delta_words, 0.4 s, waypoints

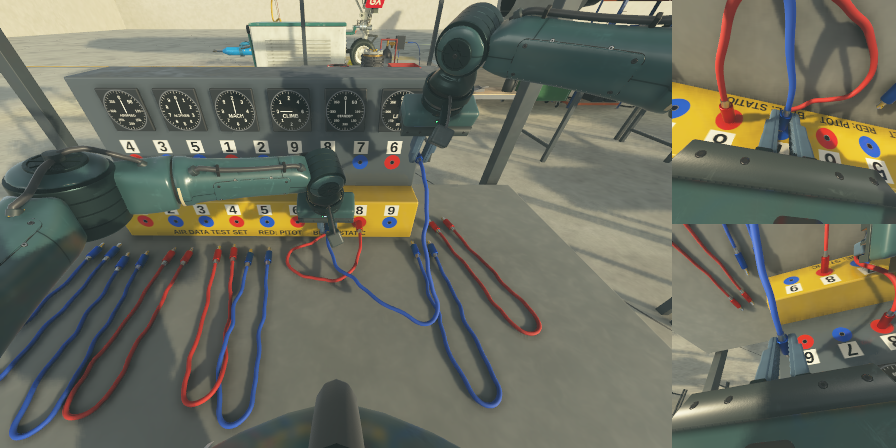R 164 214 473, 1 90 43, -100 0 1, 14. L -19 385 453, 1 91 42, -100 0 1, 14. Base. Head 0 40. Camera 443, 0 64 77, 100 0 0

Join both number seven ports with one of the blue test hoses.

R away 1 tipaway 0 close 14 L right 1 down 1 away 17 tipaway 0 close 14 B500500500 E500500
